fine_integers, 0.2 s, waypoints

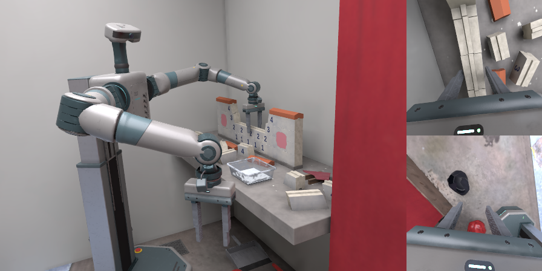R 541 -608 100, 0 -1 -100, -98 18 0, 67. L 624 521 126, 0 -1 -100, -83 -56 0, 64. Base. Camera 687 -1363 592, -19 95 -25, 98 18 -6
54089,-60784,9955,20065,-24108,39,6748,62366,52053,12580,27713,-14669,73,6431,0,0,0

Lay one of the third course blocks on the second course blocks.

54045,-60816,9974,20131,-24074,30,6748,62400,52106,12898,27760,-14718,-49,6431,20,-38,-1
